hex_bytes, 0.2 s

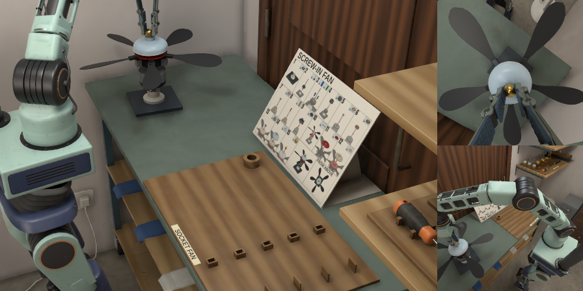R -227 848 1993, 0 100 0, -96 0 29, 23. Base. Camera 1122, 0 54 84, 100 1 0

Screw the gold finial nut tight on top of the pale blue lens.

8008008008028007F8BF3800800800
